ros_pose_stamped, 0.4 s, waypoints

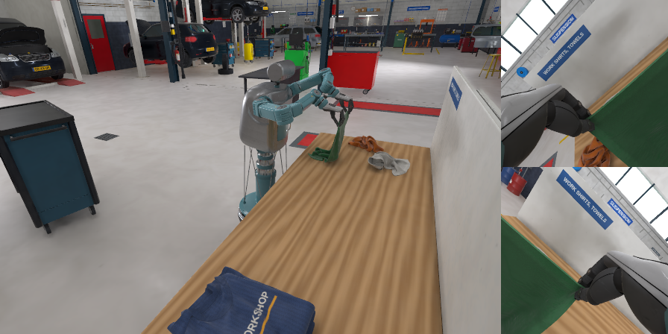R 553 -157 1089, 33 0 -95, 95 -1 33, 0, tips 13 37 125, 22 48 125, 4 49 126. L 555 109 1090, 32 0 -95, -95 0 -32, 0, tips 15 -40 125, 22 -52 126, 4 -48 124. Base. Camera 831 -1802 1623, -42 79 -45, 89 46 -3
right_pose: {position: {x: 0.5534, y: -0.1571, z: 1.0892}, orientation: {x: 0.699, y: 0.696, z: 0.119, w: 0.115}}
right_gripper: {position: 0.0000}
right_thumb: {thumb_x: 0.0130, thumb_y: 0.0372, thumb_z: 0.1252}
right_index: {index_x: 0.0216, index_y: 0.0484, index_z: 0.1251}
right_middle: {middle_x: 0.0036, middle_y: 0.0487, middle_z: 0.1257}
left_pose: {position: {x: 0.5546, y: 0.1095, z: 1.0899}, orientation: {x: -0.696, y: 0.699, z: -0.115, w: 0.115}}
left_gripper: {position: 0.0000}
left_thumb: {thumb_x: 0.0149, thumb_y: -0.0396, thumb_z: 0.1250}
left_index: {index_x: 0.0216, index_y: -0.0521, index_z: 0.1262}
left_middle: {middle_x: 0.0039, middle_y: -0.0481, middle_z: 0.1236}
base: {forward: 0.0000, left: 0.0000, turn_left: 0.000}

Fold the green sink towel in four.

right_pose: {position: {x: 0.5609, y: -0.1536, z: 1.1522}, orientation: {x: 0.696, y: 0.692, z: 0.138, w: 0.135}}
right_thumb: {thumb_x: 0.0201, thumb_y: 0.0797, thumb_z: 0.1023}
right_index: {index_x: 0.0171, index_y: 0.0230, index_z: 0.1111}
right_middle: {middle_x: 0.0055, middle_y: 0.0347, middle_z: 0.1175}
left_pose: {position: {x: 0.5628, y: 0.1137, z: 1.1528}, orientation: {x: -0.692, y: 0.696, z: -0.136, w: 0.136}}
left_thumb: {thumb_x: 0.0208, thumb_y: -0.0793, thumb_z: 0.1032}
left_index: {index_x: 0.0180, index_y: -0.0233, index_z: 0.1112}
left_middle: {middle_x: 0.0051, middle_y: -0.0386, middle_z: 0.1177}
base: {forward: 0.0000, left: -0.0002, turn_left: 0.000}
